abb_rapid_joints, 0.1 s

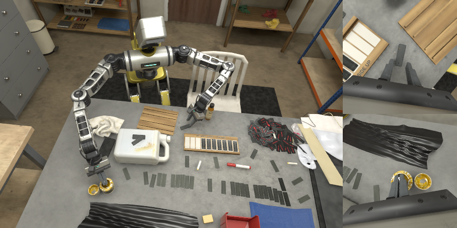R joints 85 43 -88 52 91 -49 -5, 691 -352 791, 59 14 -79, 23 -97 0, 1. L joints 77 61 -84 113 -87 71 -32, 412 188 750, 4 -34 -94, -99 -14 0, 33. Torso joints 241. Base. Camera 1090 -158 1848, -56 18 -81, 25 97 4
T_ROB_R: MoveAbsJ [85.0,42.8,-88.3,52.4,91.0,-49.0,-4.9], vmax, fine, tool0;
T_ROB_R: g_MoveTo 1.4;
T_ROB_L: MoveAbsJ [77.4,60.6,-84.1,112.6,-87.1,70.6,-31.9], vmax, fine, tool0;
T_ROB_L: g_MoveTo 32.7;
Set_torso [241.0];
Set_base [0.0,0.0,0.0];

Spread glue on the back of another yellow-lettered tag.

T_ROB_R: MoveAbsJ [85.0,42.8,-88.2,52.4,91.0,-49.1,-4.8], vmax, fine, tool0;
T_ROB_R: g_MoveTo 0.2;
T_ROB_L: MoveAbsJ [77.4,60.6,-84.1,112.6,-87.1,70.6,-31.8], vmax, fine, tool0;
Set_base [-0.1,0.0,0.0];
